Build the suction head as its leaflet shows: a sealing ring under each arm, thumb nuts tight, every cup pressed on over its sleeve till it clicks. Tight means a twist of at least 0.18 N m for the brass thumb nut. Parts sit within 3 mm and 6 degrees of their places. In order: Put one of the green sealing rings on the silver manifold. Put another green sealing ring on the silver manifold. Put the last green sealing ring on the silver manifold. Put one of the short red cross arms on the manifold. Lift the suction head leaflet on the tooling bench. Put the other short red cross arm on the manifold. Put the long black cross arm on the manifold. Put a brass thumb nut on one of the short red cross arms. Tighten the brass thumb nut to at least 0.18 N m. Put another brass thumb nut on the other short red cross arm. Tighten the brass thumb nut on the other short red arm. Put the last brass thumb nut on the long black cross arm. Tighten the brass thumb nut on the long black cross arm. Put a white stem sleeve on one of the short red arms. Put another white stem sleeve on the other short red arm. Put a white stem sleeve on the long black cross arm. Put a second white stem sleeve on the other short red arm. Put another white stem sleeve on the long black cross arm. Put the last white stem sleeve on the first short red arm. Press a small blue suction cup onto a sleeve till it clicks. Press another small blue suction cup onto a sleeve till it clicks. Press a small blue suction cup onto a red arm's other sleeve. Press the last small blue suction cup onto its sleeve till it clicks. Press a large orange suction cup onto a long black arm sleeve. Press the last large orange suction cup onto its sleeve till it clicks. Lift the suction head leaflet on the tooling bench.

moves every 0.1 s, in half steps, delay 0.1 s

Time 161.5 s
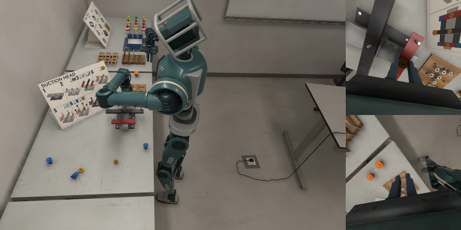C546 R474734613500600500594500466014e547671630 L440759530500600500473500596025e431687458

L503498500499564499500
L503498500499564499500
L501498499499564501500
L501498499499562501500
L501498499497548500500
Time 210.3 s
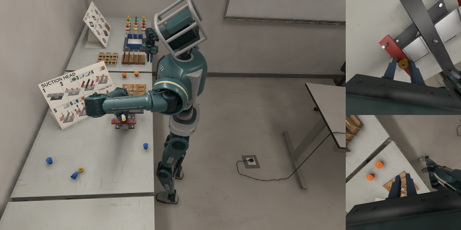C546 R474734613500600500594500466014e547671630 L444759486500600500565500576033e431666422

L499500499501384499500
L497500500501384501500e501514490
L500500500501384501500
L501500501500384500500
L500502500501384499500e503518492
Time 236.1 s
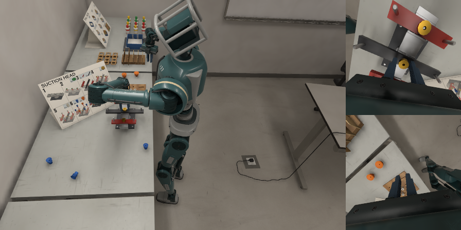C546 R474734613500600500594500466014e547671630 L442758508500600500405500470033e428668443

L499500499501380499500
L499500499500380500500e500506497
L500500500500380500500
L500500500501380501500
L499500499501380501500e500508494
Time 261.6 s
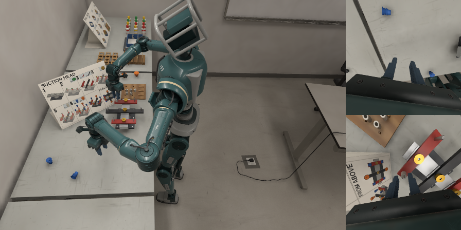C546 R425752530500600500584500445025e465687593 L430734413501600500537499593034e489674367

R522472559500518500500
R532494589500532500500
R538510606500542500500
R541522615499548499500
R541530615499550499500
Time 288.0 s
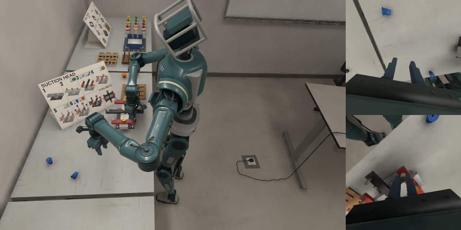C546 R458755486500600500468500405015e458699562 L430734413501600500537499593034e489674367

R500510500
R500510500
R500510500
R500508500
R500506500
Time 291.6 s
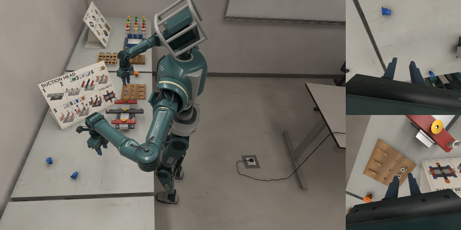C546 R436753567501600499437500423025e489689618 L430734413501600500537499593034e489674367

R487560541501504501500
R494548520
R499532507
R499514501500500500500
hold
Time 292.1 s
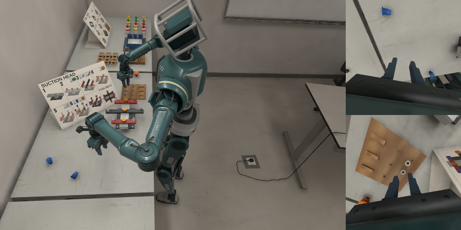C546 R434766575500600500435500424025e493692619 L430734413501600500537499593034e489673367

hold
R501500499
hold
R500504500
R500514500
R501524499
R501530499501500501500
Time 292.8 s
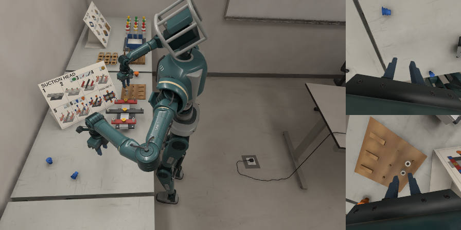C546 R434767575500600500435500424025e492693618 L430734413501600500537499593034e489673367

R500532500
R500528500
R500520500
R500514500
R500508500500500500496
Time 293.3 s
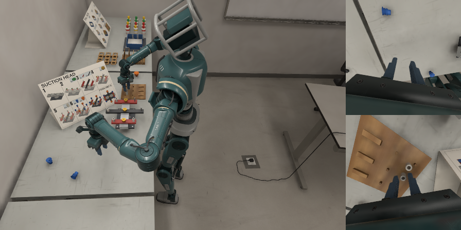C546 R434774574500600500435500424025e492696617 L430734413501600500537499593034e489673367

R500504500
R500502500
hold
hold
R500500500500500500496
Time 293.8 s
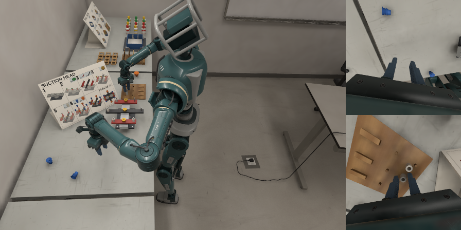C546 R434776575500600500435500424021e492697617 L430734413501600500537499593034e489673367

hold
R500500500500500500496
hold
R500500500500500500496
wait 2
R500492500
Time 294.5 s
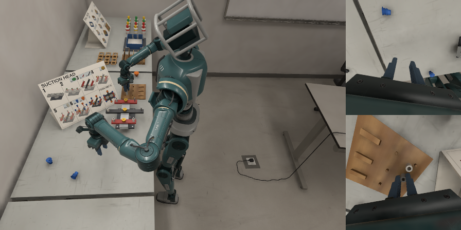C546 R434776575500600500435500424015e492697617 L430734413501600500537499593034e489673367

R500478500
R501458499
R504440496
R510420484500496500500
R518410468500494500500
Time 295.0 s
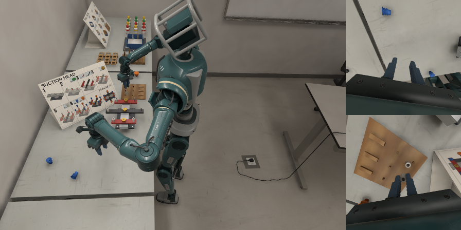C546 R435765574499600500435500424015e493694619 L430734413501600500537499593034e489673367

R528414443500490500500e487470501
R540430421500488497500e475478491
R550452405500486497500e463490480
R553470400500486500500
R554486395500488500500
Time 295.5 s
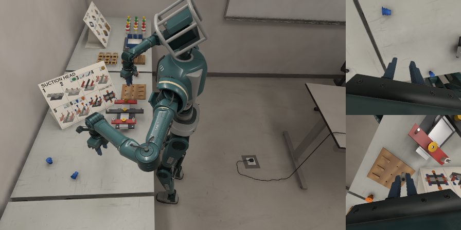C546 R445746555499600500443500418015e488687618 L430734413501600500537499593034e489673367

R554494393499488499500
R555500391500486497500
R554504393501486499500
R551504401500490500500
R545504410499492501500
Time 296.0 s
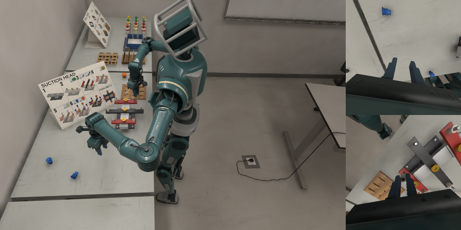C546 R459745526500600501453501412015e473692602 L430734413501600500537499593034e489674367

R538506425499494499500
R530508442
R518510462
R510510479
R506506492
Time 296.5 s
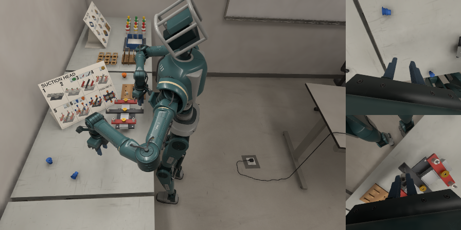C546 R467747511500600500456500410015e464698586 L430734412501600500537499593034e489674367

hold
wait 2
R499502501
R499504499
R499506499
R499508499
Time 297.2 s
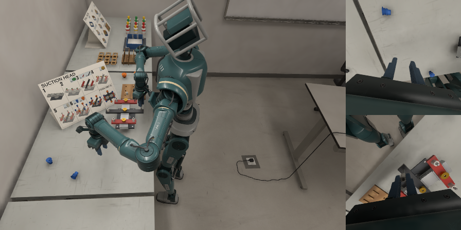C546 R468748509500600500456500410015e464699585 L430734413501600500537499593034e489674367

R500510500
R500510500
R500510500
R500512500
R500512500
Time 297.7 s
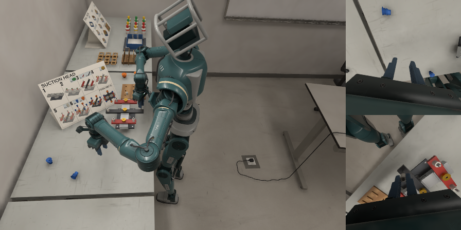C546 R468750509500600500456500410015e465700585 L430734413501600500537499593034e489674367

R500510500
R500510500
R500512500
R500512500
R500510500
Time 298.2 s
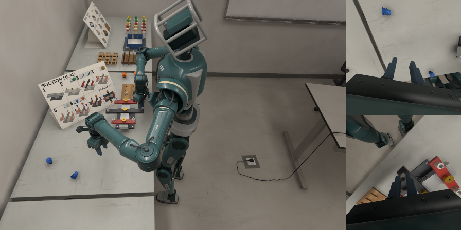C546 R468753509500600500456500410015e465701585 L430734413501600500537499593034e489674367

R500510500
R500510500
R500512500
R500512500
R499510501
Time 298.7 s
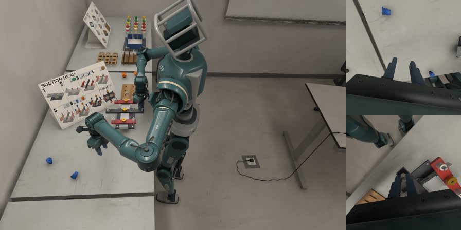C546 R468757509500600500456500410015e466703585 L430734413501600500537499593034e489674367

R499508501
R500506500
hold
hold
R500500500
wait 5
R500500500500500500510
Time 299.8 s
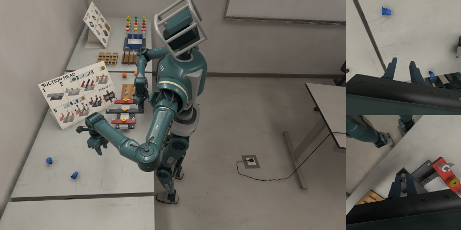C546 R468758510500600500456500410015e466703585 L430734413501600500537499593034e489674367

hold
hold
hold
R500494500
R501486499
R500470500
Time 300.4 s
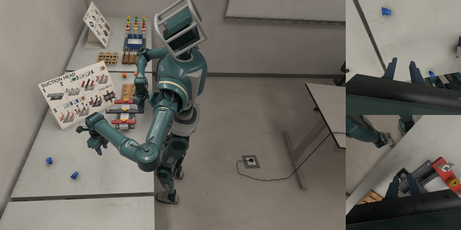C546 R468758510500600500456500410025e466703585 L430734413501600500537499593034e489674367

R496454504500498500500
R489450523500490500500
R474460548500480500500
R462474572500464500500
R453486586500444500500
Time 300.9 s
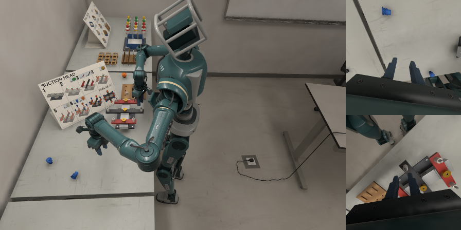C546 R465747514500600500463500407025e466697590 L430734412501600501537499593034e489674367

R449494593500432500500
R447500595500430500500
R447502595500428500500
R447504595501428501500
R449512593501428501500
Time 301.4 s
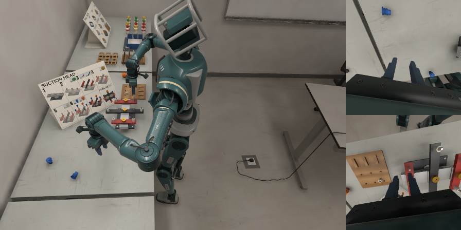C546 R451746539500600499520499402025e478687610 L430734413501600501537499593034e489674367

R450522592500428500500
R452536585500430500500e531488526
R457552573501436501500
R469562554501452501500
R483562534500470500500
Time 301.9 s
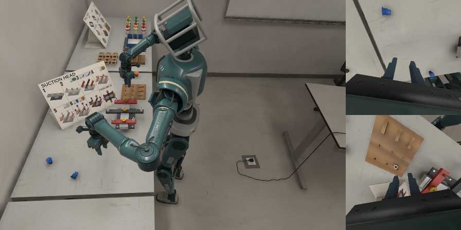C546 R438754562500600500575500433025e488684618 L430734413501600500537499593034e489674367

R491552517500484500500
R496536504
R500520500
R500506500
hold
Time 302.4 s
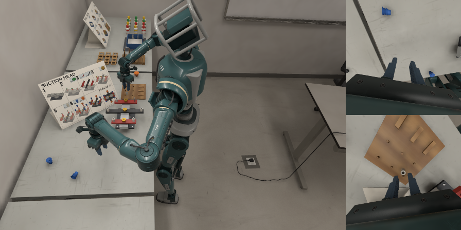C546 R436766567500600500584499445025e488689617 L430734413501600500537499593034e489674367

R500500500
hold
R500506500
R500514500
R500524500501500501500
R499532499
R499530499
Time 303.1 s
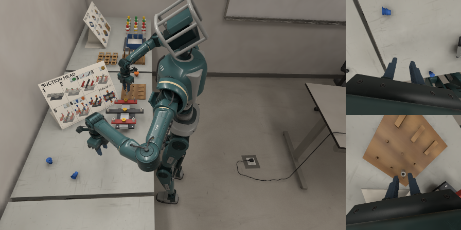C546 R436769567500600500584500445025e488690617 L430734413501600500537499593034e489674367

R499524499
R499518501
R499512501
R500508500500502500496
hold
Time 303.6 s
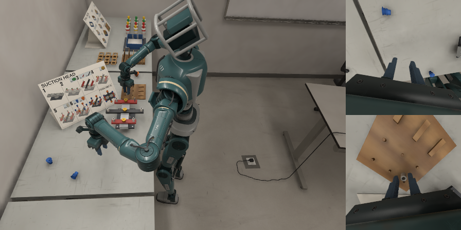C546 R436775567500600500584500445025e487693615 L430734413501600500537499593034e489674367

R500502500500500500496
hold
R500502500500500500496
hold
R500500500500500500496
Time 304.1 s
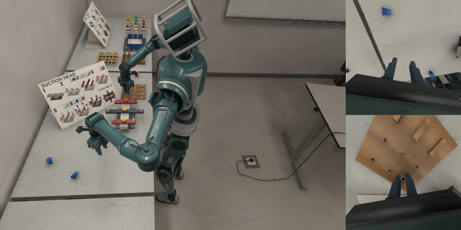C546 R436775567500600500583500445015e487693615 L430734413501600500537499593034e489674367

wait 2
R500490500
R501478499
R504458493
R510442484
R523432460
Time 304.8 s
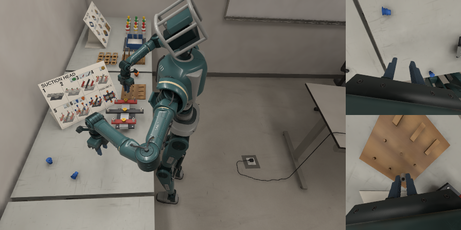C546 R436769566499600500583501445014e488691616 L430734413501600500537499593034e489674367

R537430435
R544432417
R547436408e460482474
R550446411
R547454417
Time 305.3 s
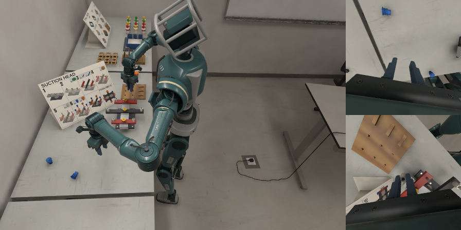C546 R447751546499600500583501444014e482686614 L430734413501600500537499593034e489673367

R538470431
R530488445
R518506465
R509516483
hold
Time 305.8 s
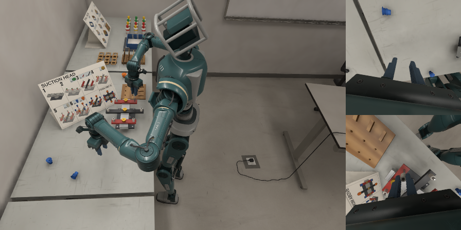C546 R455746532500600500583500444014e473686605 L430734412501600500537499593034e489673367

R500504500
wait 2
R499502499
R499504499
R499506499
R499508499
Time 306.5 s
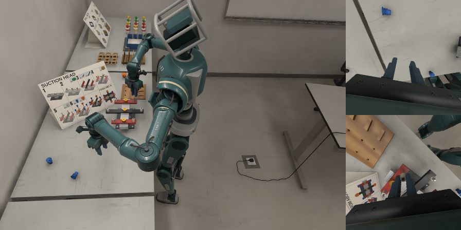C546 R455748531500600500583500444014e473687604 L430734413501600500537499593034e489673367

R499510499
R500510500
R500512500
R500512500
R500512500
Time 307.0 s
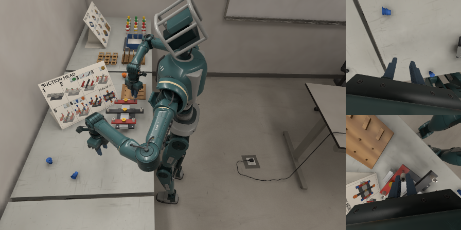C546 R455750531500600500583500445014e473689604 L430734413501600500537499593034e489673367

R500510500
R500510500
R499510501
R499512501
R500512500
